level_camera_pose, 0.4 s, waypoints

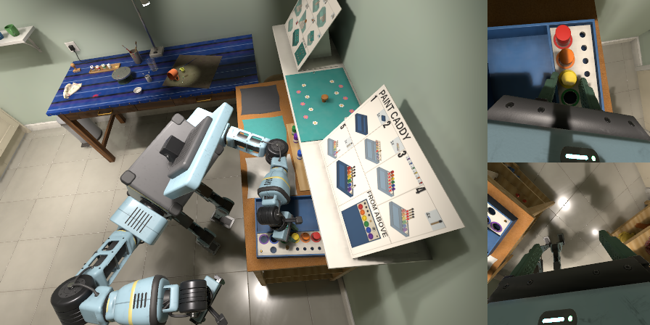R -213 893 35, 0 100 0, -49 0 -87, 110. L 90 1044 280, 48 87 -12, -31 4 -95, 40. Base. Camera 1127, -10 84 53, 99 12 0
R447723259500600500451500413110 L523761320548587488469504405040 B500500500

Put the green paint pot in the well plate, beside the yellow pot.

L523757343546588493478504403040
